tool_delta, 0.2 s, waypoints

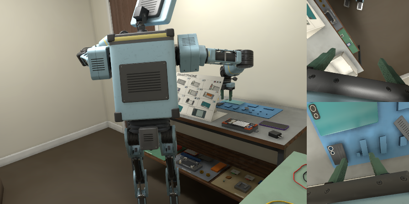R 487 545 1748, 0 100 1, 66 1 -76, 56. L -210 249 1816, 0 100 0, -100 0 4, 110. Base. Camera 613, -2 29 96, 100 9 0

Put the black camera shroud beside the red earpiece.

R503452510500500500500 L500500500 B500500500
